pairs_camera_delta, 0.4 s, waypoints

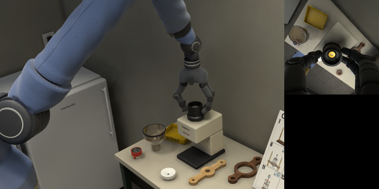R 207 50 1569, 12 88 45, 96 2 -29, 57, tips 0 -41 177, 15 39 178, -15 38 178. Camera 1008, -12 -89 -45

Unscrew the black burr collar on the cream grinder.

position x=+1 y=+0 z=+0 rotation rx=+5.1 ry=+37.3 rz=+19.2 grip=+6 thumb thumb_x=+0 thumb_y=-2 thumb_z=+0 index index_x=+0 index_y=+3 index_z=+0 middle middle_x=+0 middle_y=+4 middle_z=+0
